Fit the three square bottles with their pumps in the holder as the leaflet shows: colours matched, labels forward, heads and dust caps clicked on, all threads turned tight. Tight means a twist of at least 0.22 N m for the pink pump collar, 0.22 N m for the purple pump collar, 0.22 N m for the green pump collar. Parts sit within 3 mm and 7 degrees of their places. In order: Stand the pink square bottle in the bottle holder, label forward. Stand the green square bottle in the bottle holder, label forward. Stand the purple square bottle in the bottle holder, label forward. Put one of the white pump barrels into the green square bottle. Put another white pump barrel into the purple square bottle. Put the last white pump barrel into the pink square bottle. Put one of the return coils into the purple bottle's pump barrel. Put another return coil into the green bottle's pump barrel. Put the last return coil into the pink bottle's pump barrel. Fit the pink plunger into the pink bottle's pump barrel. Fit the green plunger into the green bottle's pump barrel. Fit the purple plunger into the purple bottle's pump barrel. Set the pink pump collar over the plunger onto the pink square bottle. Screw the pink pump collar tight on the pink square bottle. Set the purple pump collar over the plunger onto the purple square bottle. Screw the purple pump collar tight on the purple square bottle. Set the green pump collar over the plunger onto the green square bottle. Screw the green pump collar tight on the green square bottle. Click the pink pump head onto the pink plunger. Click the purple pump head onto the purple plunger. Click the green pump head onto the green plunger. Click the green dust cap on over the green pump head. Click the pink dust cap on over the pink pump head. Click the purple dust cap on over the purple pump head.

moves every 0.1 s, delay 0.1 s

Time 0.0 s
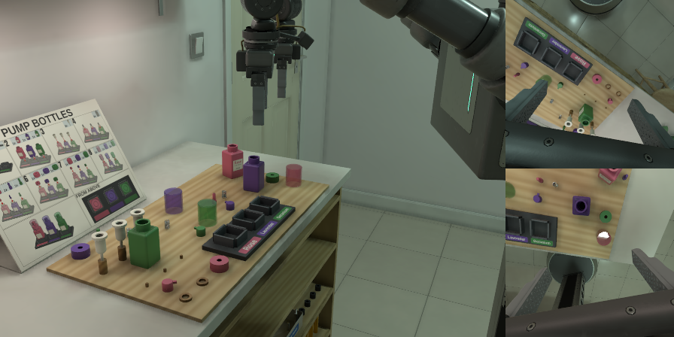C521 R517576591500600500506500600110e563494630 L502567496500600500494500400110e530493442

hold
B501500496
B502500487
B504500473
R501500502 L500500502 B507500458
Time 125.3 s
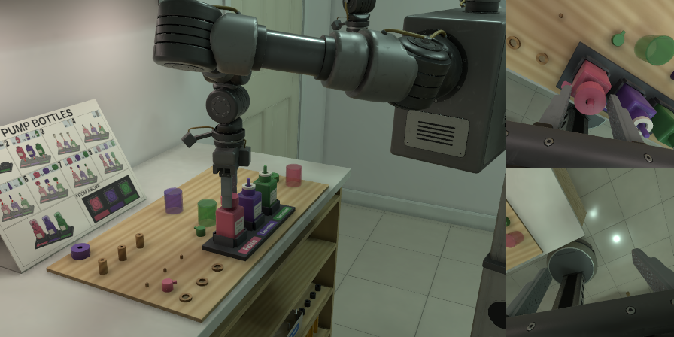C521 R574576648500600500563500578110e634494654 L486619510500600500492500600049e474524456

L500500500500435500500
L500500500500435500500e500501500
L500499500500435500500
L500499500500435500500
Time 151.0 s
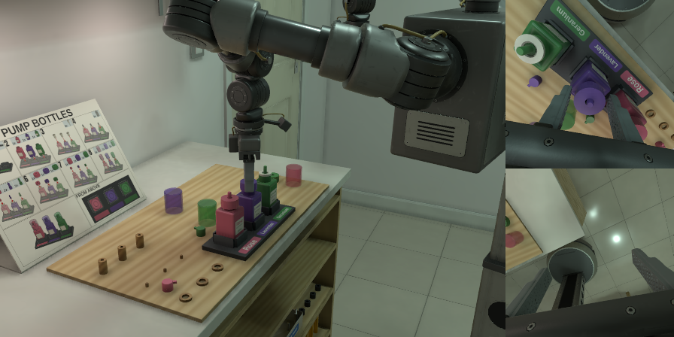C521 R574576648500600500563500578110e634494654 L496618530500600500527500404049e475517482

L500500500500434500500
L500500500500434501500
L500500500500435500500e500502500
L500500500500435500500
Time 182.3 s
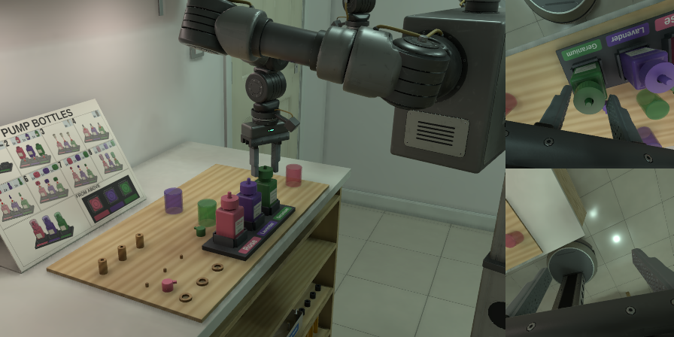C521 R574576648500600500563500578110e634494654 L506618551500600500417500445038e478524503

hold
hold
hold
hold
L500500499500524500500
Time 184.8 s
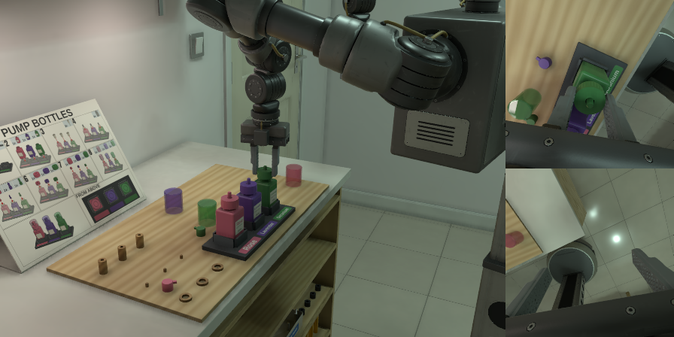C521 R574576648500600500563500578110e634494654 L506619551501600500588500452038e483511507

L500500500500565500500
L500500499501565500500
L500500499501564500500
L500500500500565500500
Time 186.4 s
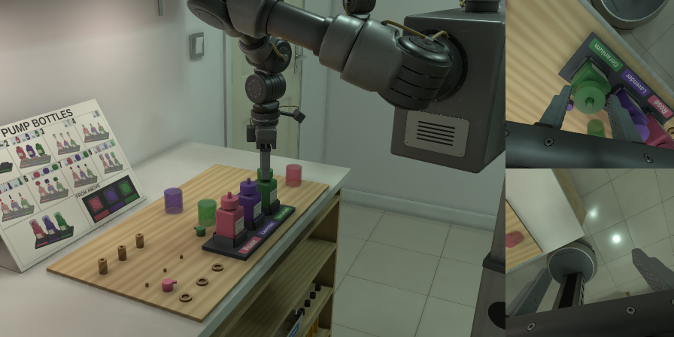C521 R574576648500600500563500578110e634494654 L506619551500600500526500403049e483512507

L501500500500435500500
L501500500500435500500
L500500500500435500500e497505497
L499500500500435500500
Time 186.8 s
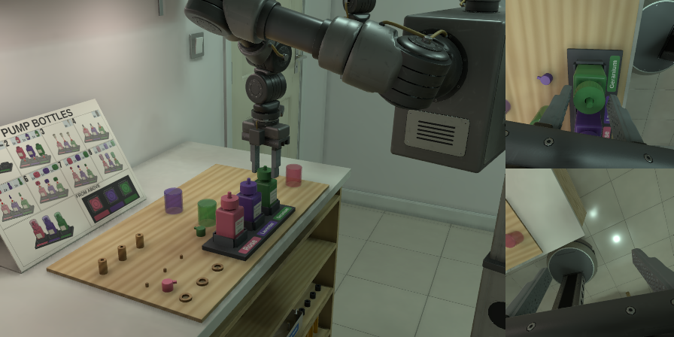C521 R574576648500600500563500578110e634494654 L506619551500600500590500457049e481515506

L500500500499435500500
L501500500499434500500
L500500500500435500500e498507499
L500500500500435500500
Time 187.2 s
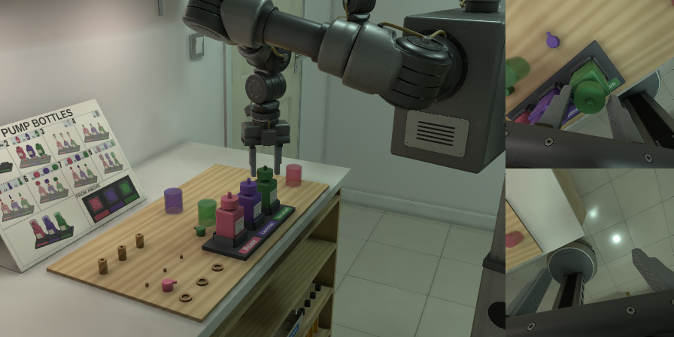C521 R574576648500600500563500578110e634494654 L506619551500600500591500542049e480518505

L500500499500435500500
L500500499500435500500e498505498
L500500500499434500500
L500500500499435500500
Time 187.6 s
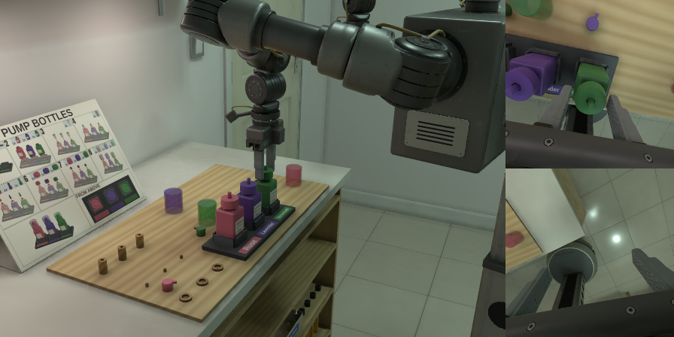C521 R574576648500600500563500578110e634494654 L506619551500600500526500597049e479520504

L501500500499435500500
L500500500500435500500e498505498
L500500500500435500500
L500500500500435500500
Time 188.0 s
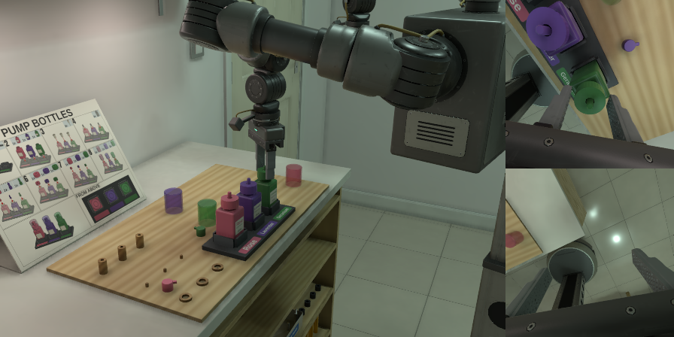C521 R574576648500600500563500578110e634494654 L506619551500600500443500582049e479522503

L500500500499435500500
L500500500499435500500e499506500
L500500500500435500500
L500500500500435500500e501499501
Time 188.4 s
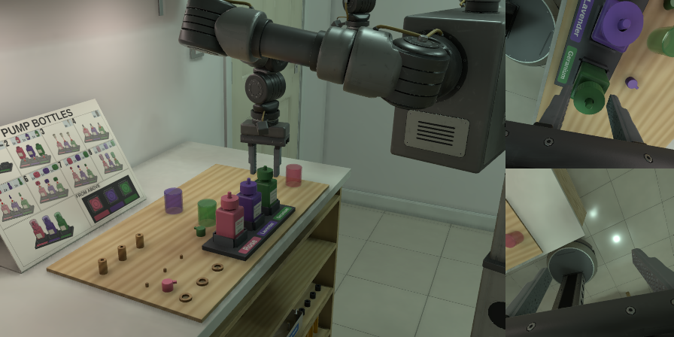C521 R574576648500600500563500578110e634494654 L506619551500600500400500509049e478525503

L500500499500438500500e501494500
L500499500500454500500
L501500500500473500479
L500500500500489500500
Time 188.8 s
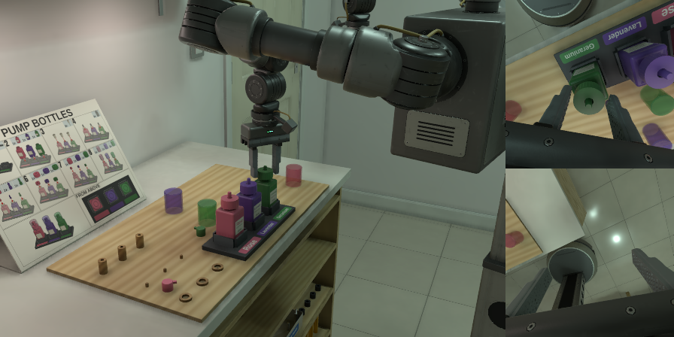C521 R574576648500600500563500578110e634494654 L506619551500600500415500448049e478524503

hold
hold
hold
hold
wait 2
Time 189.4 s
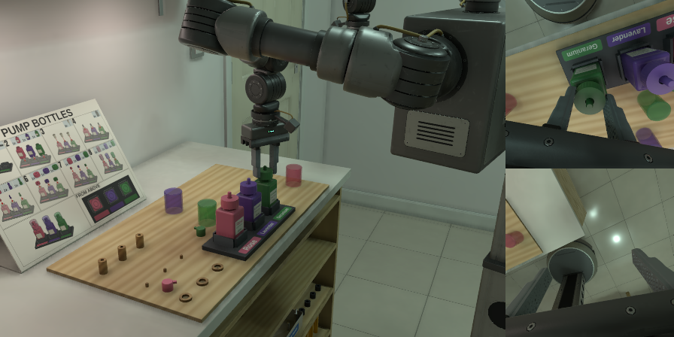C521 R574576648500600500563500578110e634494654 L506619551500600500416500445038e478524503

L500499500500524500500
L500500500500548500500e503493503
L500500500500564500500
L500500500500565500500
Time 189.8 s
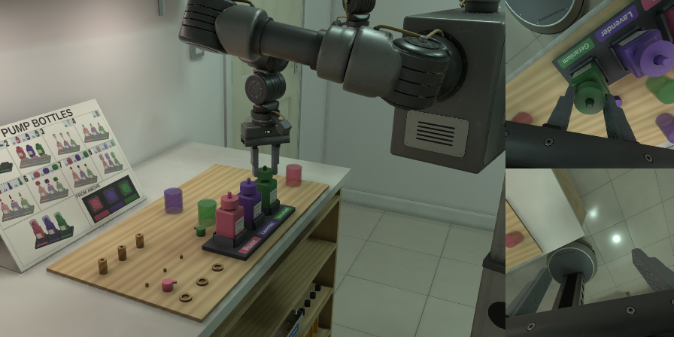C521 R574576648500600500563500578110e634494654 L506619551500600500400500492038e479523503

L500500500500566500500e502493502
L500500500500566500500
L500500499500566500500
L500500499501566500500e503492502
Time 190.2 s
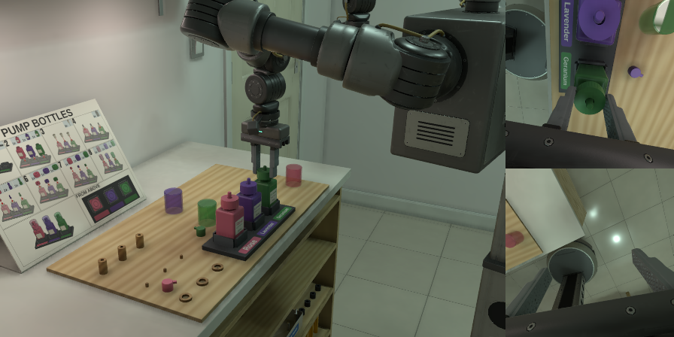C521 R574576648500600500563500578110e634494654 L506619551500600500430501571038e479520504

L500500499501566500500
L500500500500565500500
L500500500500565500500
L500500500500565500500e504492503
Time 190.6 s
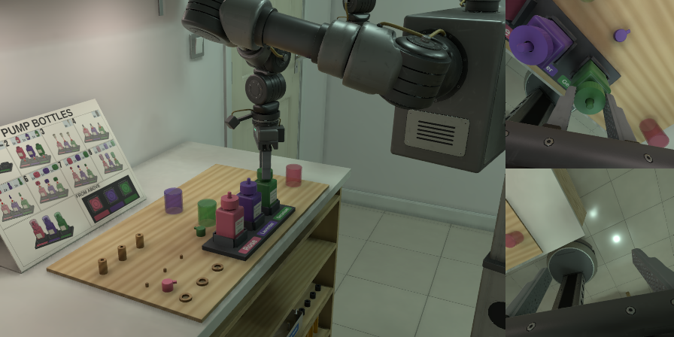C521 R574576648500600500563500578110e634494654 L506619551500600500510500599038e480518505

L500500499500565500500
L500500499500565500500
L500500500500565500500e503492503
L500500500500566500500
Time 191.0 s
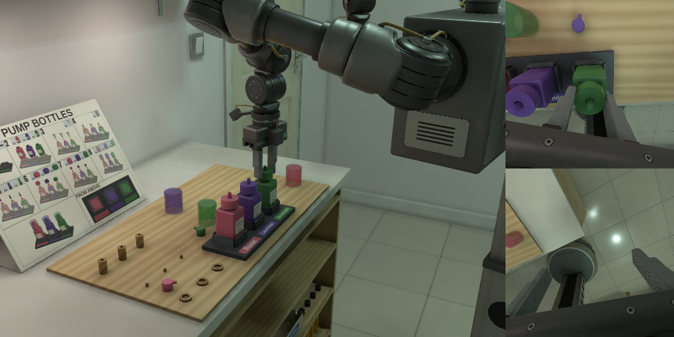C521 R574576648500600500563500578110e634494654 L506619551500600500583500556038e482515506

L500500499500565500500
L500500499500566500500e504492502
L500500499500566500500
L500500500500565500500e499501499
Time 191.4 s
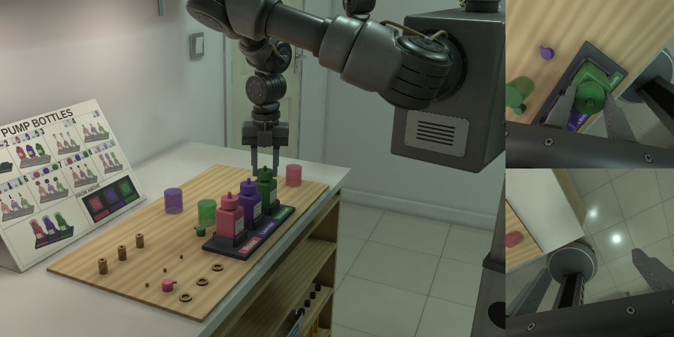C521 R574576648500600500563500578110e634494654 L506619551500600500596500473038e483512507

L500500500500565500500
L500500500500566500500
L500500499500566500500
L500500499500565500500e499502499
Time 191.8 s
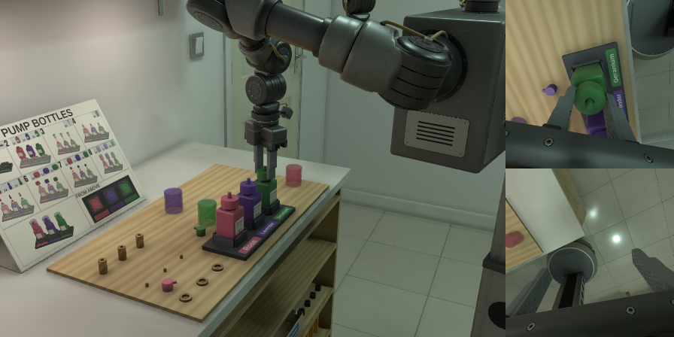C521 R574576648500600500563500578110e634494654 L506619551500600500541500409038e483512507

L500500500500565500500
L500500500499562500500
L500499500500546500500
L500499499500527500511
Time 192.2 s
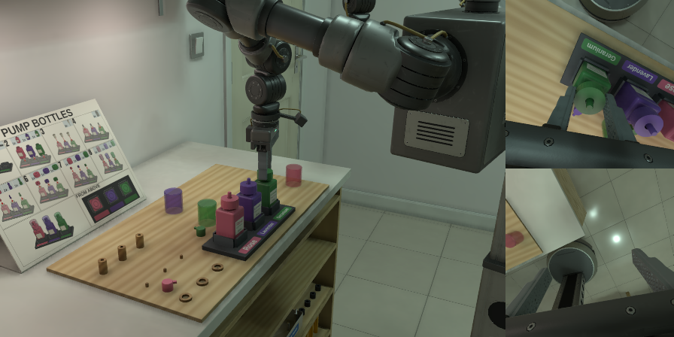C521 R574576648500600500563500578110e634494654 L506619551500600500464500407038e483512507

L500499499500511500500
hold
hold
L500500500500496500500
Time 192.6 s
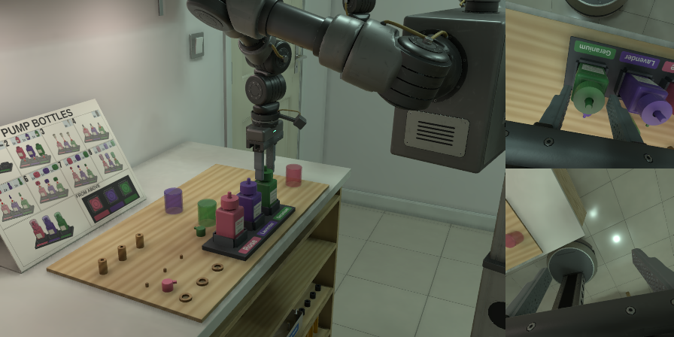C521 R574576648500600500563500578110e634494654 L506619551500600500455500411049e483512507

L500500500500478500500
L500500500500458500500
L500500500499445500500
L500500500499441500500
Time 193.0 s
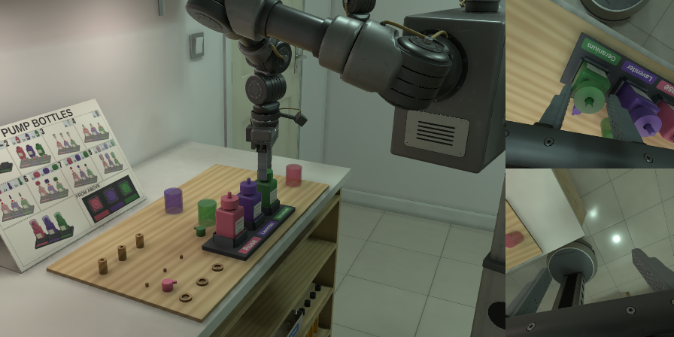C521 R574576648500600500563500578110e634494654 L506619551500600500499500400049e482514506

L500500500500441500500e498506499
L500500500500441500500
L501500500500442500500
L500500500500442500500
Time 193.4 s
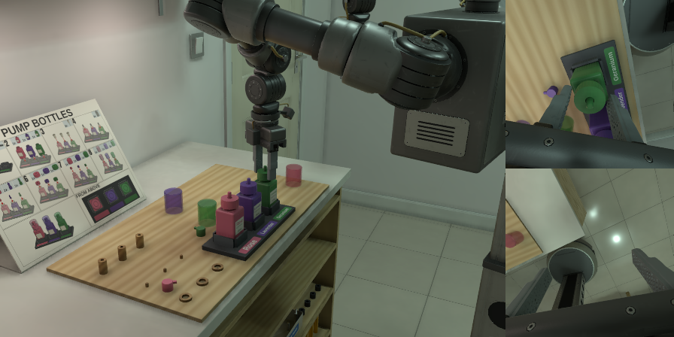C521 R574576648500600500563500578110e634494654 L506619551501600500570499429049e481517506

L500500500500442500500e498505498
L500500500500441500500
L500500500500441500500
L500500499500441500500
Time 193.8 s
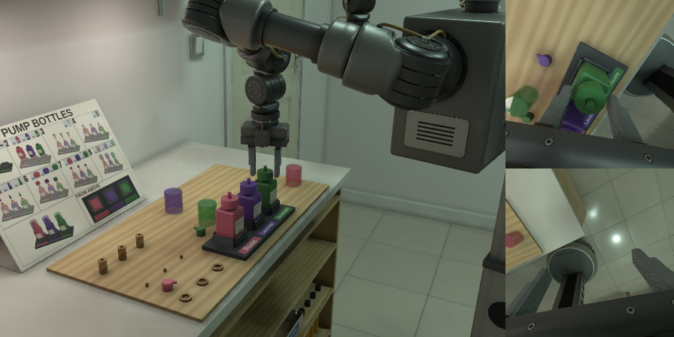C521 R574576648500600500563500578110e634494654 L506619551501600500600499499049e480519505

L500500500499441500500e498505499
L500500500499444500500
L500500500499458500500
L501500500500475501479
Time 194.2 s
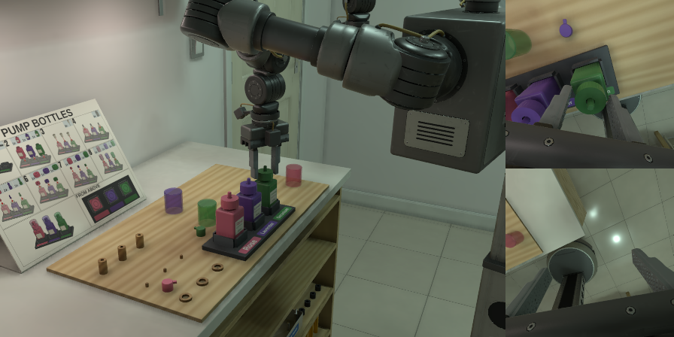C521 R574576648500600500563500578110e634494654 L506619551501600500576500565049e479521504

L501500500500490501500
L500500500500497500500
hold
L500500499500504500500
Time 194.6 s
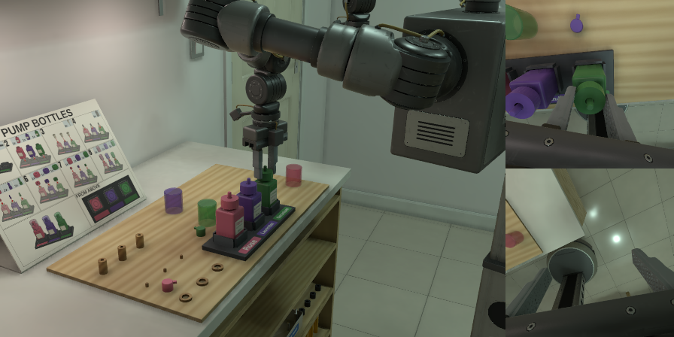C521 R574576648500600500563500578110e634494654 L506619551500600500570500571038e479522504

L500500499500525500500
L500500500500548500500e502493502
L500500500500563500500
L500500500500566500500
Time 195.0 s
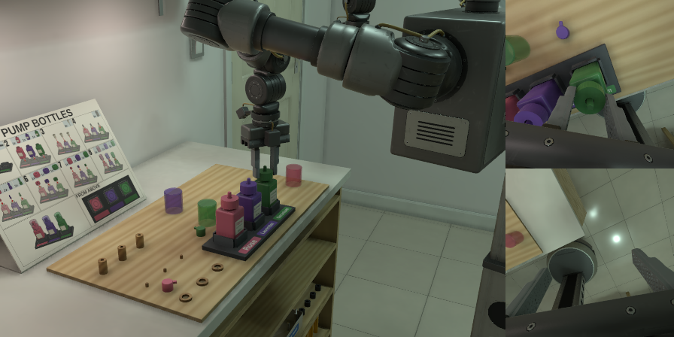C521 R574576648500600500563500578110e634493654 L506619551500600500596500527038e480520505

L500500499500566500500e503492502
L500500500500566500500
L500500500500566500500
L500500500500567500500e503492502
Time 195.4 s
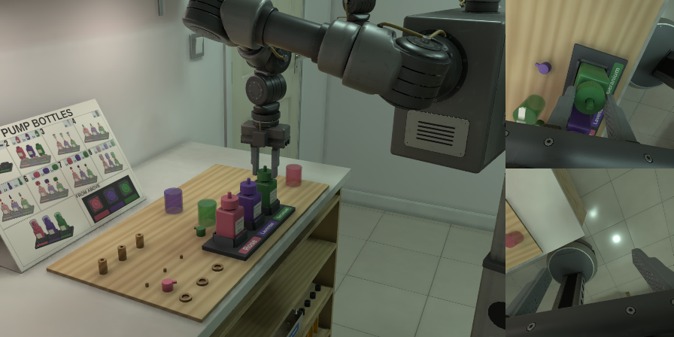C521 R574576648500600500563500578110e634494654 L506619551500600500582500443038e481517506

L500500500500567499500
L500500500500563500500
L500500500500547500500
L500500499500528500500
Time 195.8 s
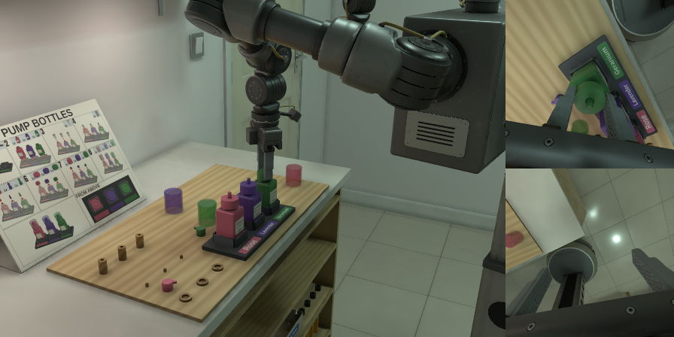C521 R574576648500600500563500578110e634494654 L506620551500600500516500401038e482515507

L500500499500512500500
hold
hold
L500500499500501500511
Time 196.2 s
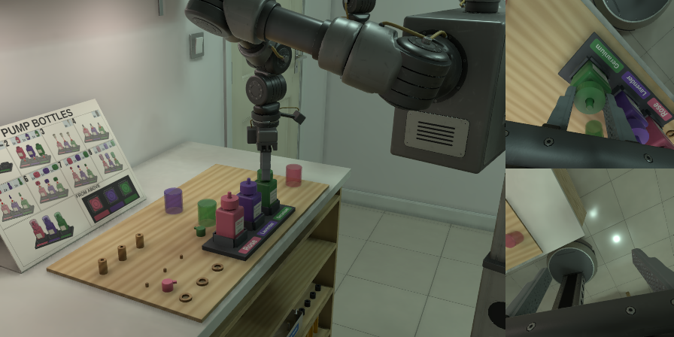C521 R574576648500600500563500578110e634494654 L506620551500600500507500400038e482515506

hold
L500500500
hold
hold
hold
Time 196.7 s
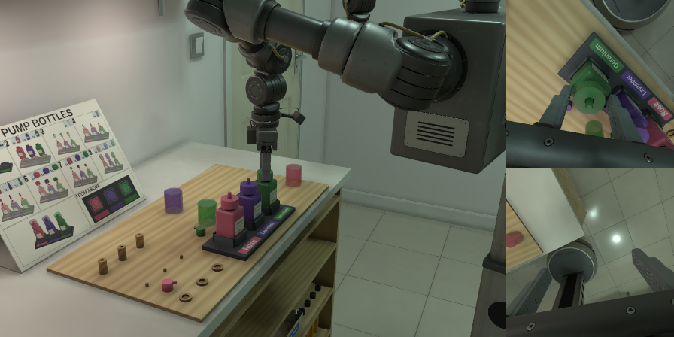C521 R574576648500600500563500578110e634494654 L506620551500600500506500400049e482515506

L500494500
L500487499e503489498
L499477498500499500500e503479492
L498470495500496500487
L494469490500488500500
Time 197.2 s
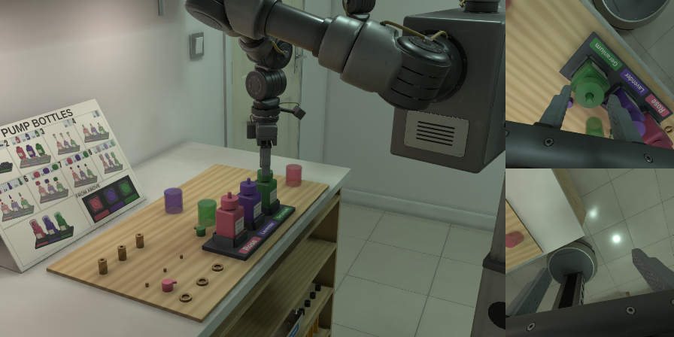C521 R574576648500600500563500578110e634494654 L506614550500600500507500400049e483508504

L490474483500480500500
L484484474500470499500
L479493467500462499500
L474499459499453500500e487502454
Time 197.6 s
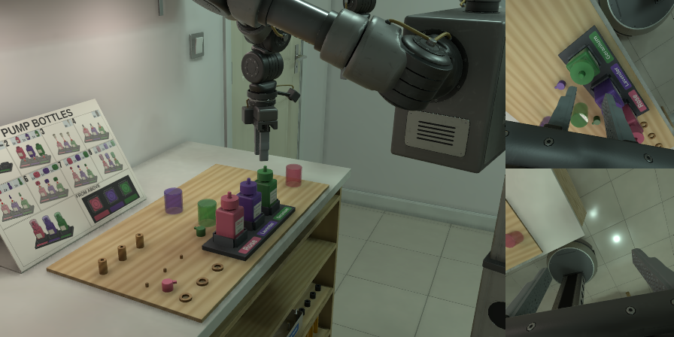C521 R575576648500600500563500578110e634494654 L502605543500600501536500407036e480505491

L471500455499448500500e489503450
L470500452499444500500e489507443
L470500451500443500500e489517438
L470501451500443500500e493520438
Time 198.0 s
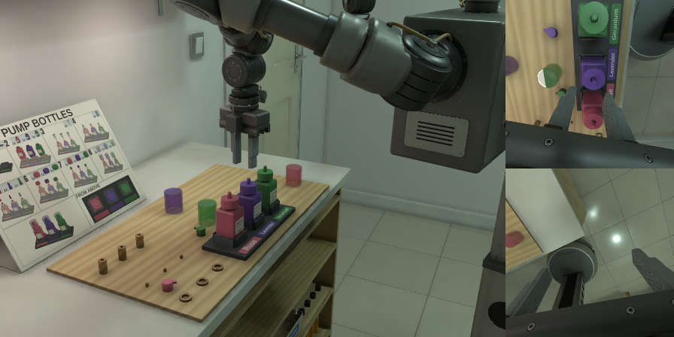C521 R574576648500600500563500578110e634494654 L491605525500600500588500452036e477508469

L469501451499443500500e498517441
L469504452499443500500e502515445
L470509452499443500500e505516449
L471517452499443501500
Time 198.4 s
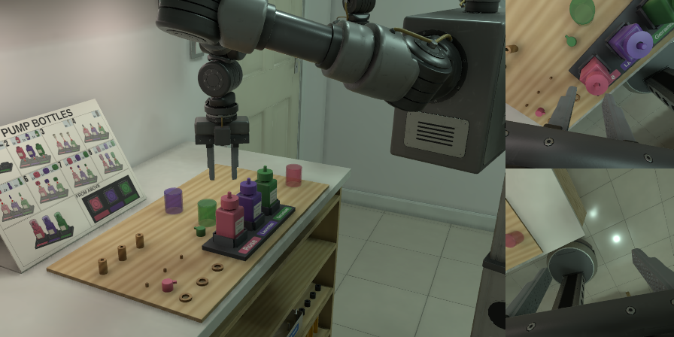C521 R574576648500600500563500578110e634493654 L480606506501600500596499527036e478515447

L470525451499443501500
L470535451500443500500
L469541452500444500500
L471544454499447500500
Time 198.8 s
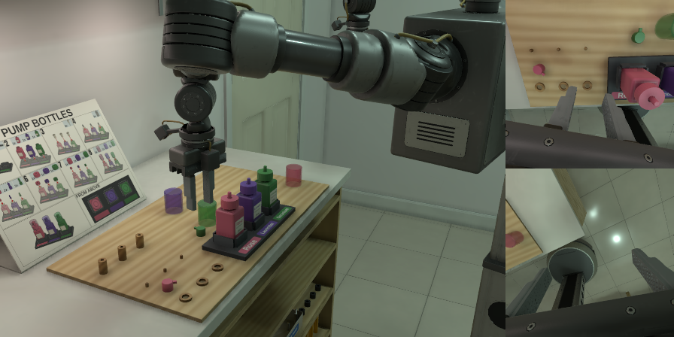C521 R574576648500600500563500578110e634494654 L469616486501600501551499586036e482526430

L473543458499450501500e509532473
L478538464499458501500e508529478
L483531472500467501500
L488521481500477501500
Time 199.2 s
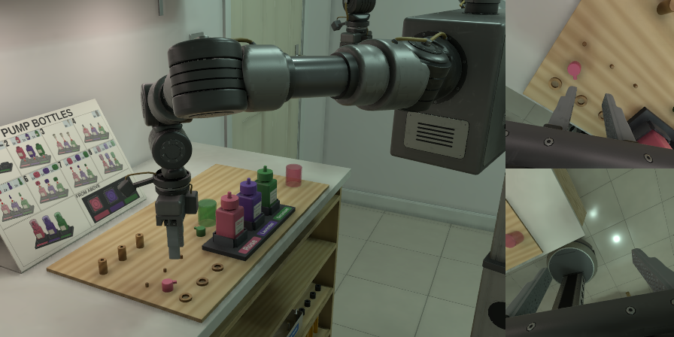C521 R574576648500600500563500578110e635494654 L460632470501600500490500599036e485537421

L492514488500486501500
L496506495
L499502499500498500500
hold
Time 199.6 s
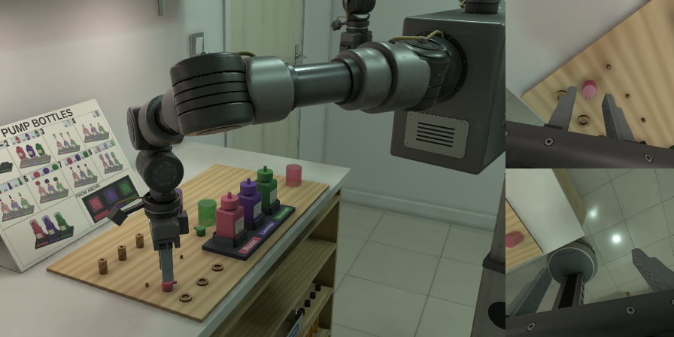C521 R574576648500600500563500578110e634494654 L458637466500600500473500596036e486539420

hold
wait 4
L501500501
hold
hold
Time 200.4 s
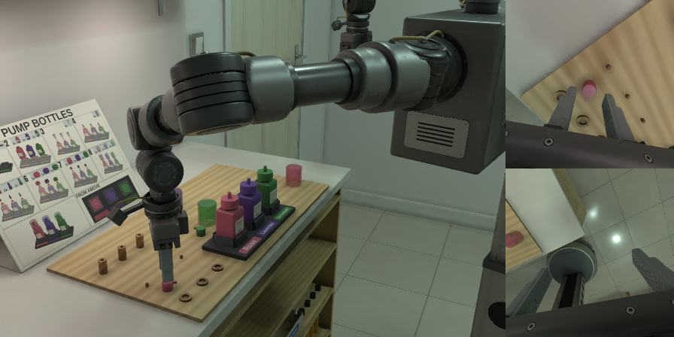C521 R574576648500600500563500578110e634494654 L458637466500600500472500596036e486539421

hold
L500504499500497500500
L500509499500495500500
L500513499
L500514500500498500500
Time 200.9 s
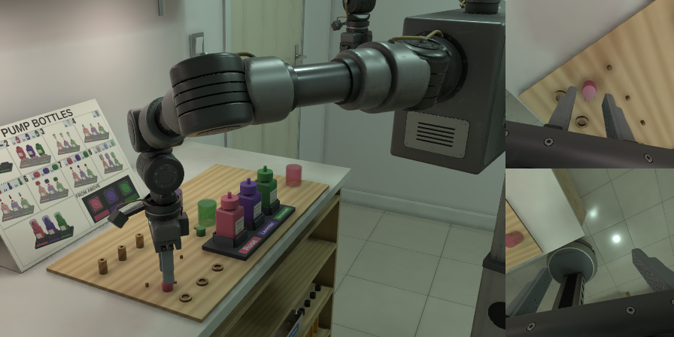C521 R574576648500600500563500578110e634494654 L458639466500600500469500595036e485540421

Re500500501 L500512500e499509501
L501508500e500509500
hold
L500501500
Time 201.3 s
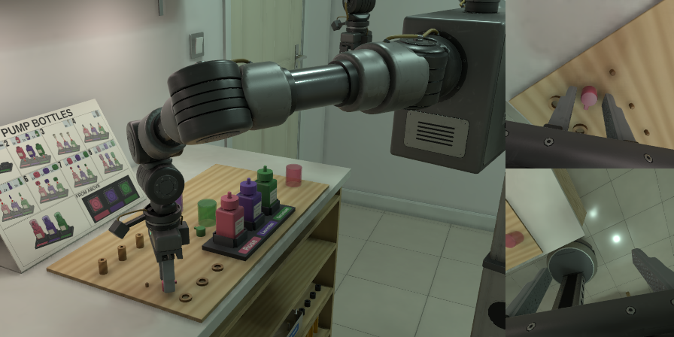C521 R574576648500600500563500578110e634494654 L458644466501600500468500595036e485543422

hold
L500500500500500500474
hold
hold
L500499500
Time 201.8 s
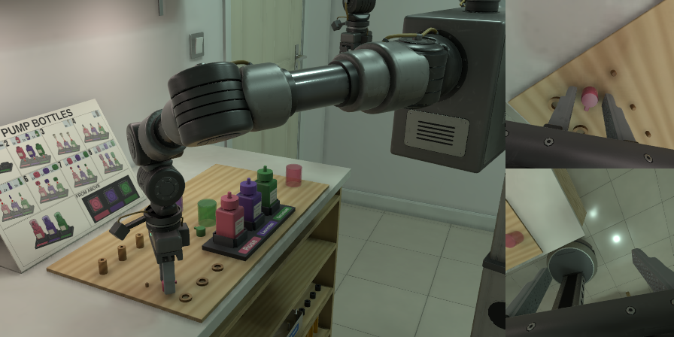C521 R574576648500600500563500578110e634494654 L458644466501600500468500595025e485543422

hold
hold
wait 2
L500495500
L500489500
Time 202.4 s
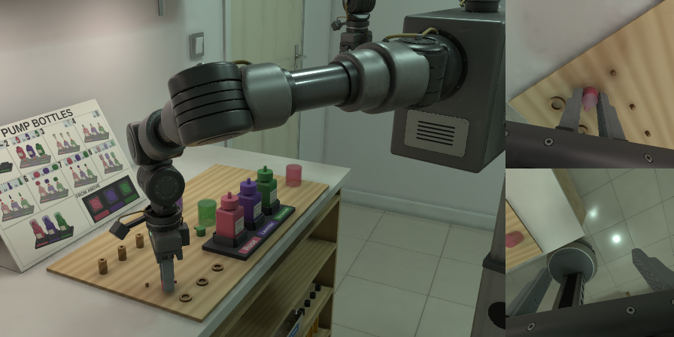C521 R574576648500600500563500578110e634494654 L458644466501600500468500595021e485542422

L501477501
L502467503500501500500
L506455509500505500500
L512450517500509500500
